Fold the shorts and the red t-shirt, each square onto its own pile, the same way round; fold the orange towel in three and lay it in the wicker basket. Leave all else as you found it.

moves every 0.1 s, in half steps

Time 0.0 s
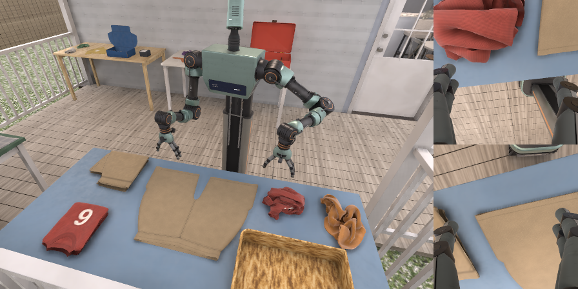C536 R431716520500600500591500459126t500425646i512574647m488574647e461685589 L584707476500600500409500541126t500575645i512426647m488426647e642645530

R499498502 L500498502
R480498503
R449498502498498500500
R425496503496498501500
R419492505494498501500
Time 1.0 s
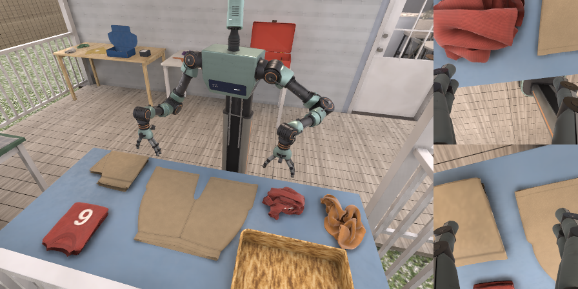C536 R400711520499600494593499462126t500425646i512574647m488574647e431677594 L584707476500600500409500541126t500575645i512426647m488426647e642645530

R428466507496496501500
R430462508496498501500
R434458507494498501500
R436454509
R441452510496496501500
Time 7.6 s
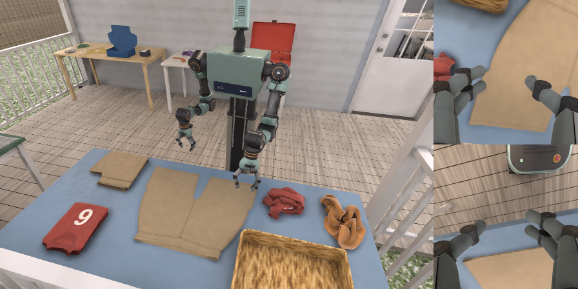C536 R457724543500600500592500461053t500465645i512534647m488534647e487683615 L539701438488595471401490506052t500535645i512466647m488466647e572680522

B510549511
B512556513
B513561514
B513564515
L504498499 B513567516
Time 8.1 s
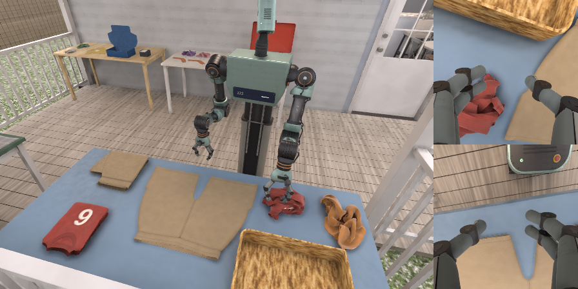C536 R482724523500600500594500466053t500465645i512534647m488534647e510683595 L569702422490595471401490501052t500535645i512466647m488466647e600680507

B514570517
B515570516
B515571516
B514568516
B513566515
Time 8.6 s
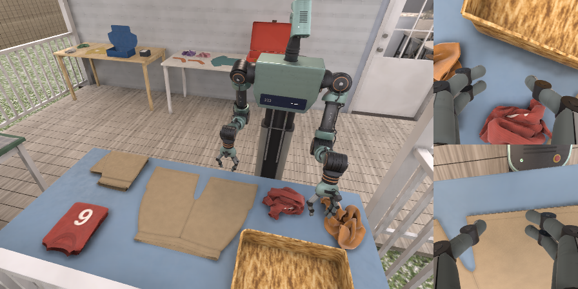C536 R521724497500600500596500472053t500465645i512534647m488534647e541683573 L615701402491595470401489495052t500535645i512466647m488466647e636680490

B513561514
B512556513
B510550512
B509544510
B508536508
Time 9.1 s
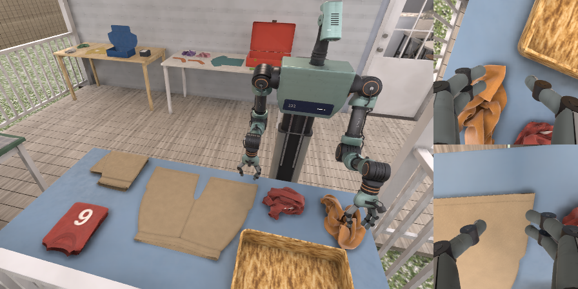C536 R549724481500600500597500476053t500465645i512534647m488534647e567683557 L646701390492595470401489491052t500535645i512466647m488466647e665680478

B506526506
B504518505
B502510503
hold
hold
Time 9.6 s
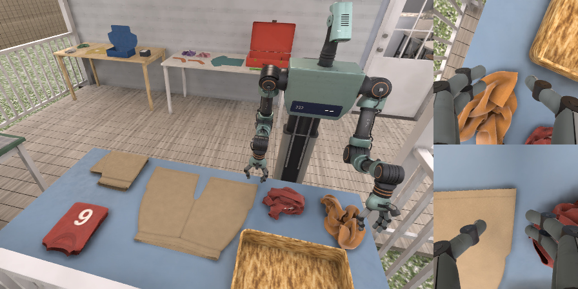C536 R555724477500600500597500477053t500465645i512534647m488534647e574683552 L654701387493595470401489489052t500535645i512466647m488466647e674680475

hold
hold
hold
hold
hold
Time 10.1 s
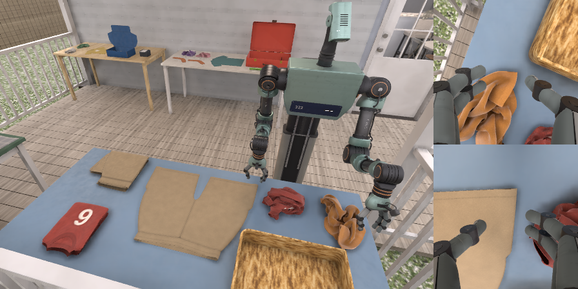C536 R555724477500600500597500477053t500465645i512534647m488534647e574683552 L654701387493595470401489489052t500535645i512466647m488466647e674680475

hold
R499502502
R499520502500502500500
R497538505
R495548505500504500500
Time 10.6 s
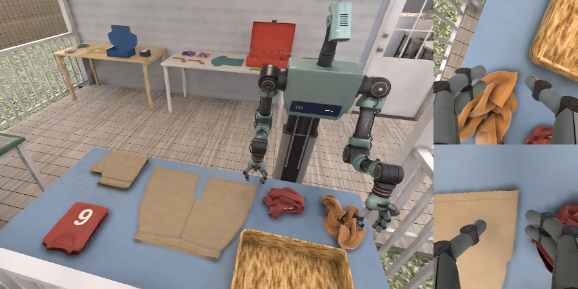C536 R554729477500600501597500476053t500465645i512534647m488534647e573683553 L653701387493595470401489489052t500535645i512466647m488466647e674680475

R493550506498504500500
R493550506498504500500
R495546505500504500500
R497536503
R498524500
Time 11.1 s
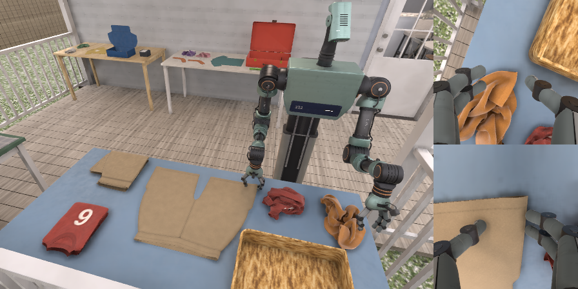C536 R553741478500600500596500473053t500465645i512534647m488534647e571682555 L653701387493595470401489489052t500535645i512466647m488466647e674680475

R500514500498500500500
R500508502
R500502502
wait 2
R500504502t500499501
R500506502
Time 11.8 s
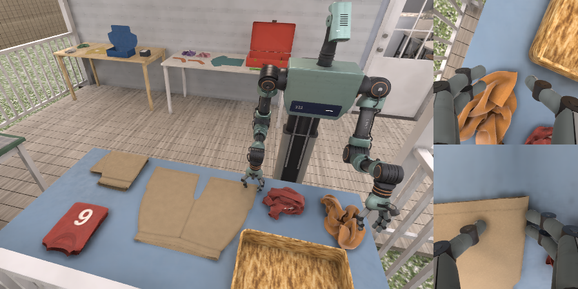C536 R553743478500600500596500473052t500465645i512534647m488534647e571682555 L653701387493595470401489489052t500535645i512466647m488466647e674680475

hold
R500506502
hold
hold
Rt500505500i500495500m500495500
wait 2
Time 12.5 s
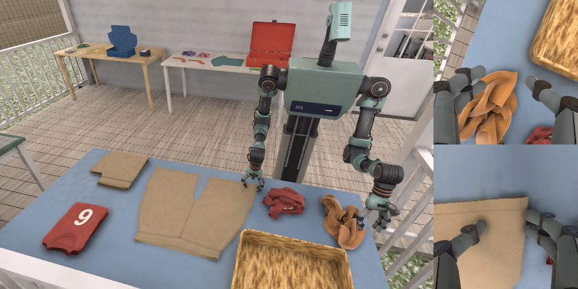C536 R553743478499600500596501473049t500466645i512532647m488532647e571682555 L654701387493595470401489489052t500535645i512466647m488466647e674680475

Rt500505500i500495500m500495500
Rt500505500i500495500m500495500
Rt500501500i500495500m500495500
Ri500495500m500495500
Rt500499500i500495500m500495500
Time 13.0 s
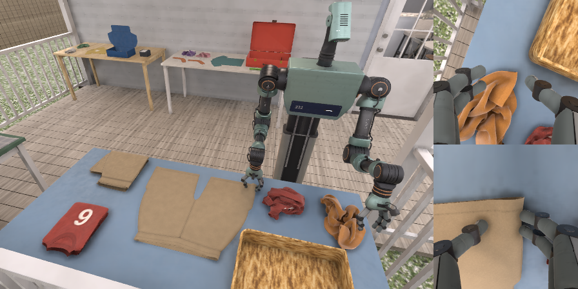C536 R553743478499600500596501473042t500467645i512526647m488525647e571682555 L654701387493595470401489489052t500535645i512466647m488466647e674680475

Ri500495500m500495500
Ri500495500m500495500
Ri500495500m500495500
Ri500495500m500495500
Ri500495500m500495500
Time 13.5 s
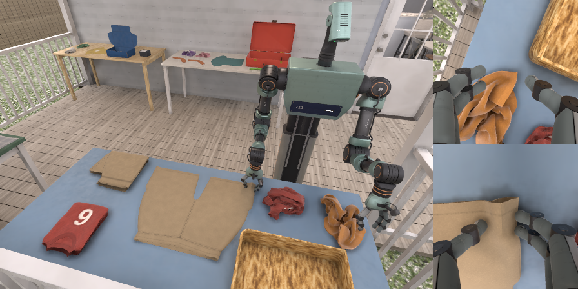C536 R553743478499600500596501473036t500466645i512519647m488519647e571682555 L654701387493595470401489489052t500535645i512466647m488466647e674680475

Ri500495500m500495500
Ri500495500m500495500
Ri500495500m500495500
Ri500495500m500495500
Ri500495500m500495500
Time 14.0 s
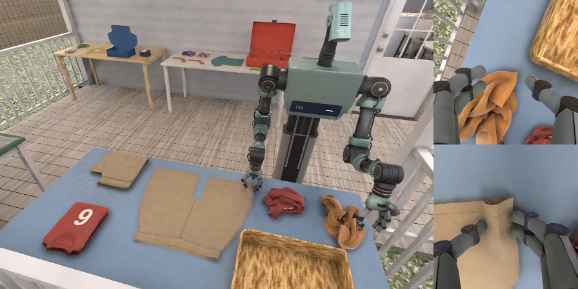C536 R553743478499600500596501473030t500466645i512513647m488513647e571682555 L654701387493595470401489489052t500535645i512466647m488466647e674680475

Ri500495500m500494500
Ri500495500m500494500
Ri500495500m500494500
Ri500495500m500494500
Ri500495500m500494500
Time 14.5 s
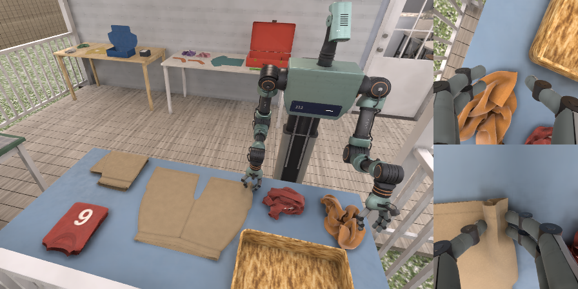C536 R553743478499600500596501473023t500466645i512506647m488506647e571682555 L654701387493595470401489489052t500535645i512466647m488466647e674680475

Ri500494500m500494500
Ri500494499
Rt500514497i500491495m500490495
Rt500527492i500483490m500482489
Rt500537485i500478485m500476484
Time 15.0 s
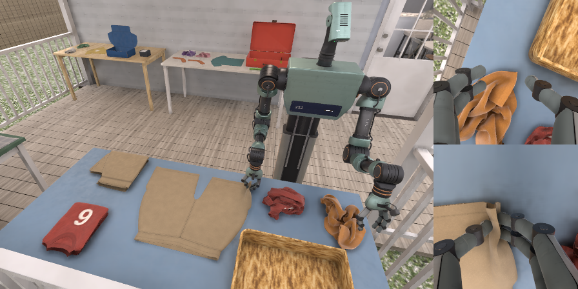C536 R553743478499600500596501473000t500477643i512494642m488494642e571682555 L653701387493595470401489489052t500535645i512466647m488466647e674680475

Rt500530487i500481488m500480487
Ri500483490m500482489
hold
Rt500527488
hold
hold
hold
hold
Rt500528487
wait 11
R497480503499500494500
R491456504497500488500
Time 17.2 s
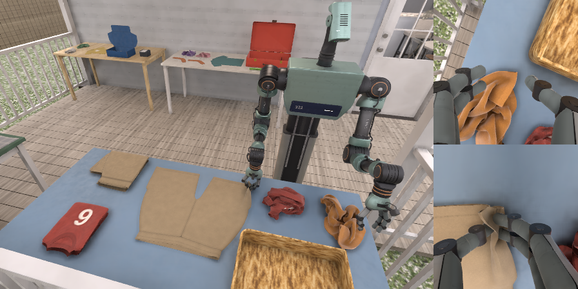C536 R553742478501600499596499473000t500478643i512492642m488494643e569682556 L654701387493595470401489489052t500535645i512466647m488466647e674680475

R482444504497500486500
R477446506497500486500
R468448505497500486500
R464452504497500486500
R460458505496500484500i500484490
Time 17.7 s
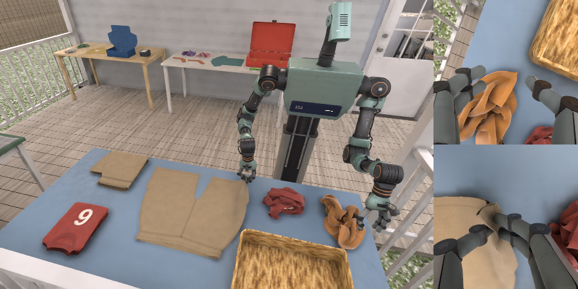C536 R546729479512599497596487473000t500479643i512492642m488494643e542677560 L653701387493595470401489489052t500535645i512466647m488466647e674680475

R458462506496500482500
R456468506495500481500
R456472506494500477500
R458476506492500475500
R456478506492500475500
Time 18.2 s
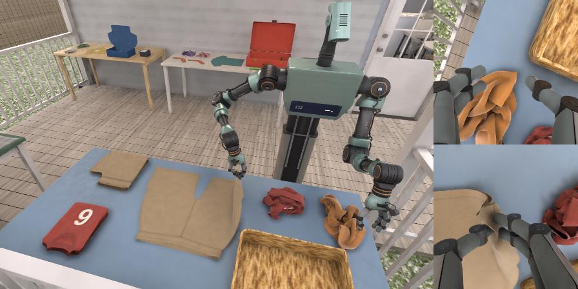C536 R535721480530595492591469474000t500479643i512492642m488494643e505649561 L653701387493595470401489489052t500535645i512466647m488466647e674680475

R454480507492500475500
R454482505493500477500
R453484503493500479500
R453486501493500479500e464402436
R451488501493502479500e484444457
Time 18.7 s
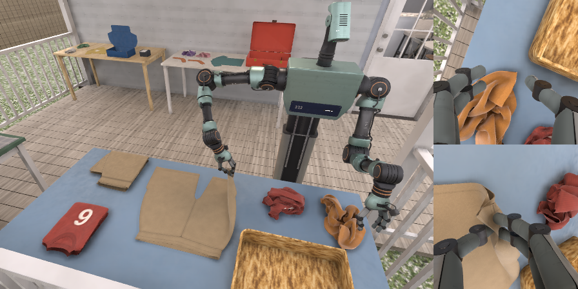C536 R522717480549586487583450477000t500479643i512492642m488495644e488615548 L653701387493595470401490489052t500535645i512466647m488466647e674680475

R447488502491502480500e498488490
R446486505491500480500m500481487e511538530
R444488507490500482500e521574546
R444492507490502482500e526588539
R444496505492502481500
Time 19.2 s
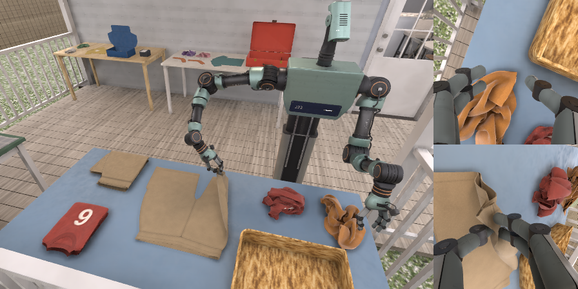C536 R507715480563575480572434481000t500479643i512492642m488495644e491624553 L653701387493595470401489489052t500535645i512466647m488466647e674680475

R447498502492500483500
R447500502492500483500
R445502503492500483500
R443504503492502483500
R443504503492502485500
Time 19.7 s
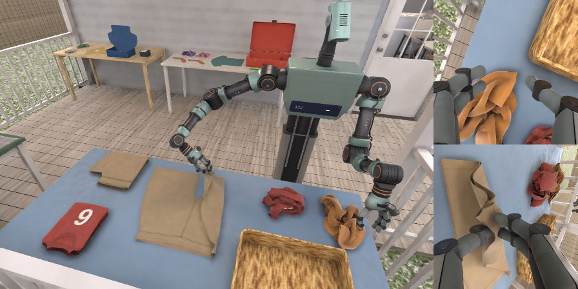C536 R494715480573563475562423485000t500479643i512492642m488495644e499645548 L653701387493595470401490489052t500535645i512466647m488466647e674680475

R464502502495500489500
R488500501
R500498502500500500500
hold
hold
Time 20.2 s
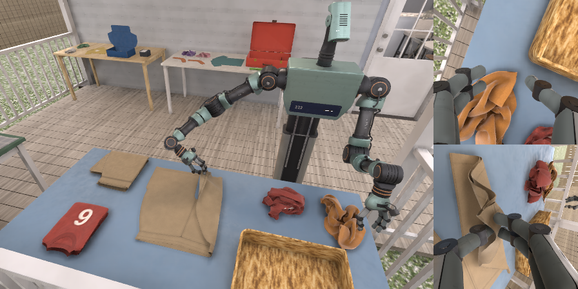C536 R487716480577557472556418488000t500479643i512492642m488495644e500650541 L653701387493595470401489489052t500535645i512466647m488466647e674680475

hold
hold
hold
hold
hold
hold
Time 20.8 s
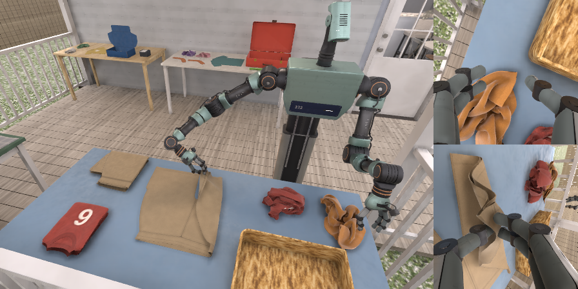C536 R487716480577558472556418487000t500479643i512492642m488495644e500650541 L653701387493595470401490489052t500535645i512466647m488466647e674680475

R504496501 B500499500
R506498501 B501498499
R508498500
R508498500 B501498498
R510496500 B502497498
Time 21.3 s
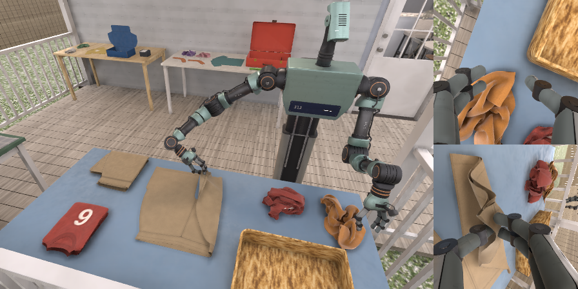C536 R487716480577558472556418487000t500479643i512492642m488495644e499650542 L652701387493595470401490490052t500535645i512466647m488466647e673680475

R512496499500498500500 B502496498
R514498499 B502495498
R518498496 B502494497
R516496500 B503494496
R518496498498498500500 B503494496
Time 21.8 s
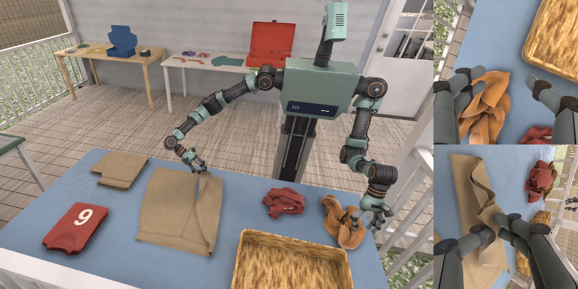C536 R487716481577558472556418487000t500479643i512492642m488495644e497649545 L647701386493595470401490491052t500535645i512466647m488466647e669680474

R522498497 B504493496
R524498496500498500500 B504492496
R522498497 B504492495
R522498497500498500500 B504492495
R526496496 B505491495
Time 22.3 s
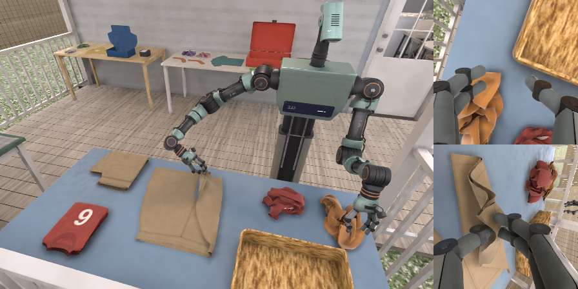C536 R487716481577558472556418488000t500479643i512492642m488495644e493649549 L640701385492595470401490492052t500535645i512466647m488466647e664680472

R530496495500498500500 B505490495
R530496495 B505490494
R530498495500498500500 B505489494
R532498495500496500500 B505488493
R532498495 B506488493
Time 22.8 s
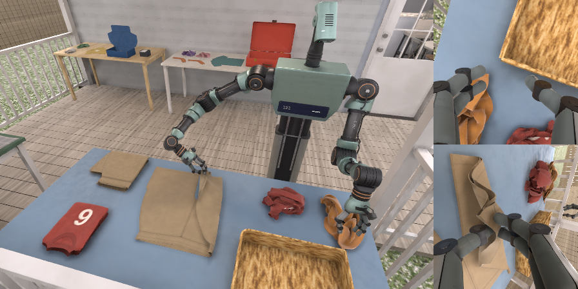C536 R487716481577558473556418487000t500479643i512492642m488495644e488649553 L631701383492595470401490495052t500535645i512466647m488466647e657680470

R534498494 B506488493
R534496494500498500500 B506488493
R537496493500496500500 B506487493
R538498495 B507487492
R537498493498498500500 B507486492
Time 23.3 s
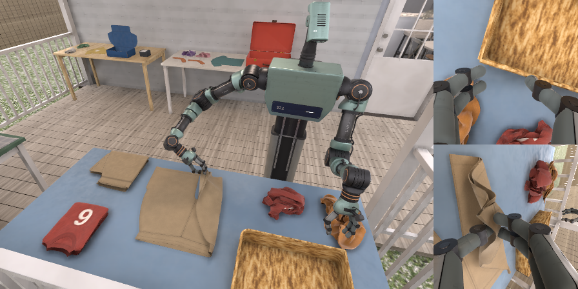C536 R487716481577558472556418487000t500479643i512492642m488495644e482649557 L619701382491595471401490497052t500535645i512466647m488466647e648680467

R537498493498496500500 B507485492
R537498491500496500500 B507485492
R541496492 B507485491
R541496492500496500500 B507485491
R541496492 B507485492
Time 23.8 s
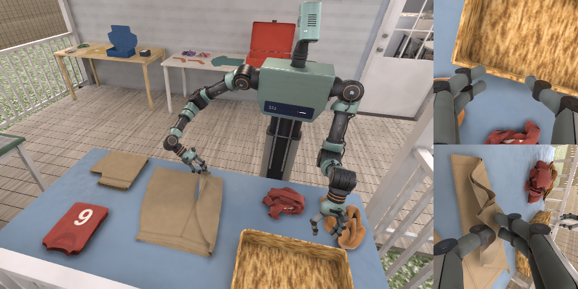C536 R487716481577557472556418487000t500479643i512492642m488495644e476650562 L606701380490595471401490500052t500535645i512466647m488466647e637680465

R541498492500496500500 B507485492
R544498494500496500500 B508484491
R543498492 B508484491
R543498492500496500500 B508484491
R543498490500496500500 B508484490
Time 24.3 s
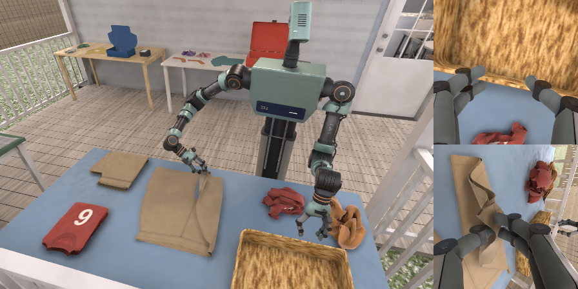C536 R487716481577558472556418487000t500479643i512492642m488495644e472654566 L593701379489595471401490503052t500535645i512466647m488466647e626680463

R543496492500496500500 B508484490
R545496491500496500500 B508484491
R545498491 B508484491
R545498491500496500500 B508483490
R543498492 B508483490
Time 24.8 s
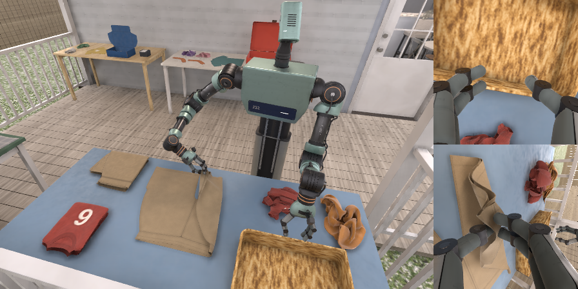C536 R487716481577558472556418487000t500479643i512492642m488495644e469660569 L577701378488595472401490507052t500535645i512466647m488466647e614680461

R543498492498496500500 B508483491
R543498492500496500500 B508484491
R545496491500496500500 B508484491
R543496490500496500500 B507484491
R543498492500496500500 B507484491
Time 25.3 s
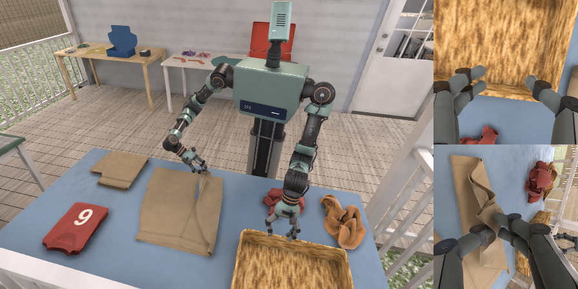C536 R487715481577557473556418487000t500479643i512492642m488495644e468666571 L562701378487595472401490511052t500535645i512466647m488466647e602680460

R541498492 B507484491
R541498492500496500500 B508485491
R543498492 B508485491
R539498491500496500500 B508485491
R539498491 B507485492
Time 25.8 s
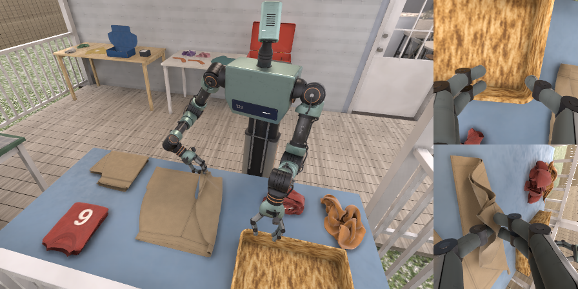C536 R487715481577557472556418487000t500479643i512492642m488495644e469672572 L548701378486595473402490514052t500535645i512466647m488466647e591680458

R541498490500496500500 B507485492
R540498495 B507486492
R537498493498496500500 B507486492
R537498493 B507486492
R535498492500498500500 B506486492
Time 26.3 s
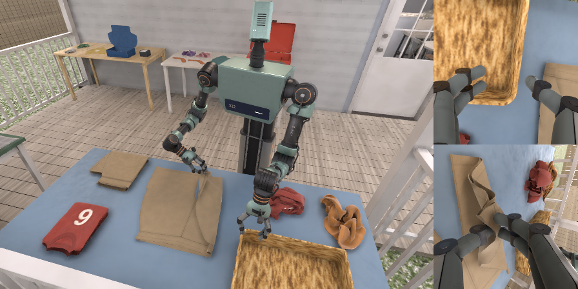C536 R487715481577557472556418487000t500479643i512492642m488495644e472678571 L536701379485595473402490517052t500535645i512466647m488466647e580680458

R534498494500498500500 B506487492
R535498494500496500500 B506487493
R534498494 B506488493
R529498493500498500500 B506489494
R530498495500498500500 B506489493
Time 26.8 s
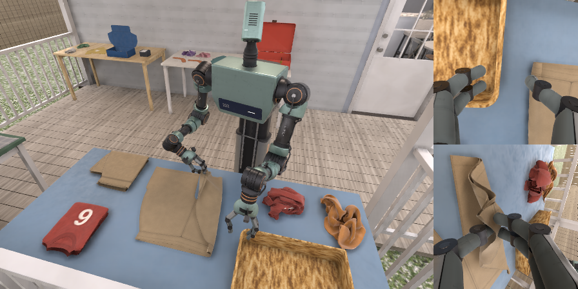C536 R487715481577557472556418487000t500479643i512492642m488495644e476681569 L525701380485595473402490519052t500535645i512466647m488466647e571680458

R527498494500498500500 B505489494
R528498496500498500500 B504490494
R526498496500498500500 B504490495
R526498496500496500500 B505491495
R523498494 B505491495
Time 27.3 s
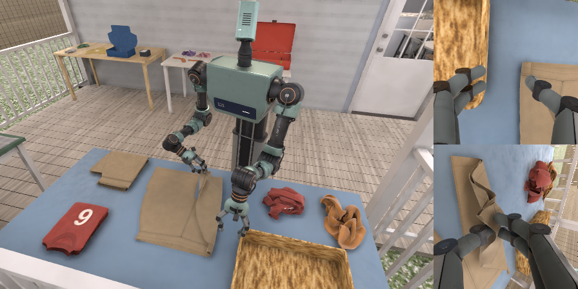C536 R487715481577557472556418487000t500479643i512492642m488495644e480683567 L516701381484595474403489521052t500535645i512466647m488466647e564680458

R521498495 B504492495
R520498497 B503493496
R518498500500498500500 B503494496
R518500500 B503494496
R516500496 B503494497
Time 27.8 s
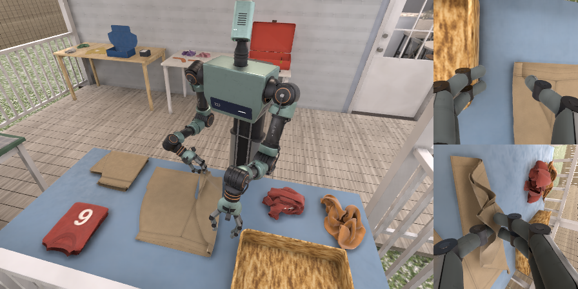C536 R487715481577557472556418487000t500479643i512492642m488495644e483683566 L510701382483595474403489523052t500535645i512466647m488466647e559680458

R514498497 B503495497
R512498499500498500500 B502496498
R510498500 B502496498
R510498500 B502496498
R508498500
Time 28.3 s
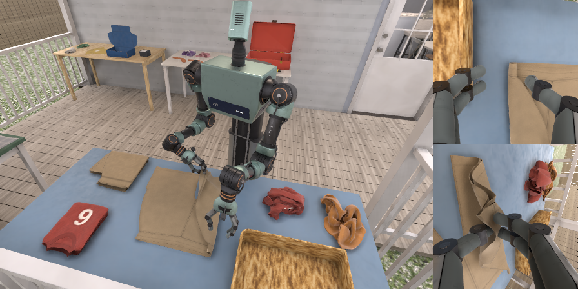C536 R487715481577557472556418487000t500479643i512492642m488495644e485683564 L506701382483595474403489523052t500535645i512466647m488466647e555680458

B500498499
R504498501
hold
hold
hold
hold
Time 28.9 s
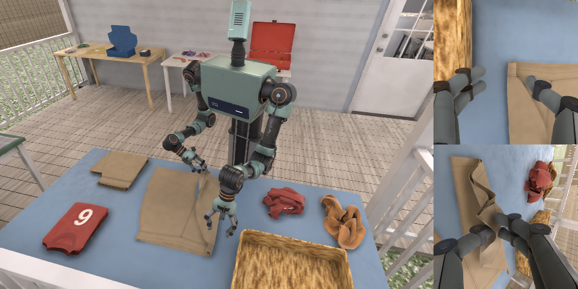C536 R487715481577557472556418487000t500479643i512492642m488495644e486683564 L506701383483595474403489524052t500535645i512466647m488466647e555680458

hold
L493518504507500494500
L484540504512500491500
L481550505516500488500
L482550504516500488500
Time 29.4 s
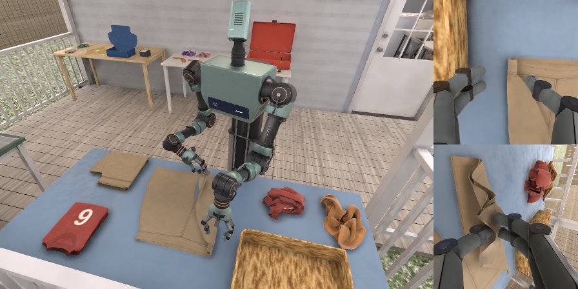C536 R487715481577557472556418487000t500479643i512492642m488495644e486683564 L503710383490598483403494523052t500535645i512466647m488466647e551678457

L484548504516500488500
L486550503516500488500
L488550503512500491500
L490552502511500493500
L492552502509500496500
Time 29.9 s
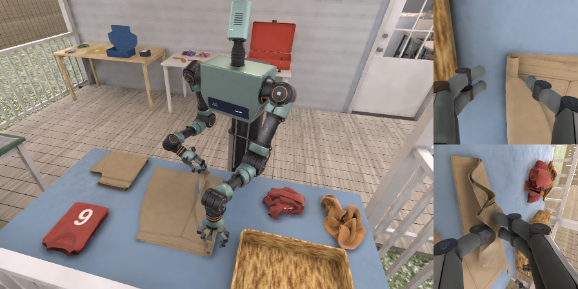C536 R487715481577557472556418487000t500479643i512492642m488495644e486683564 L500724384499600496403500522052t500535645i512466647m488466647e546675452

L492552502
L495552503504500499500
L497552503
L498552500502500500500
L499548502504500499500
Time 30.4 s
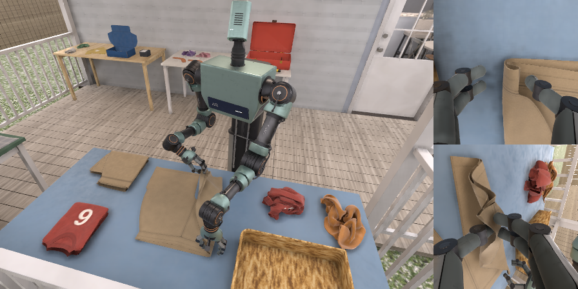C536 R487715481577557472556418487000t500479643i512492642m488495644e486683564 L498739384500600499403500523052t500535645i512466647m488466647e544673450

L500528502
hold
L500498500
L500498502
Lt500496500i500504500m500504500
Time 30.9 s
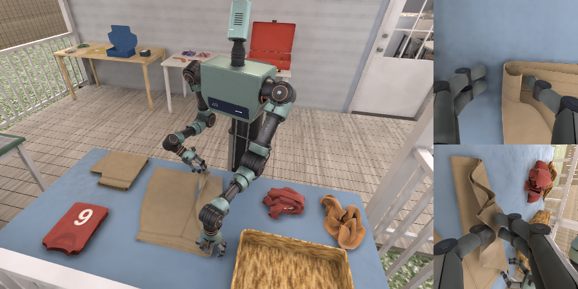C536 R487715481577557472556418487000t500479643i512492642m488495644e486683564 L498741384500600500403500522052t500535645i512466647m488466647e544672448

Lt500495500i500505500m500505500
Li500505500m500505500
Lt500496500i500505500m500505500
Lt500496500i500505500m500505500
Lt500496500i500505500m500505500
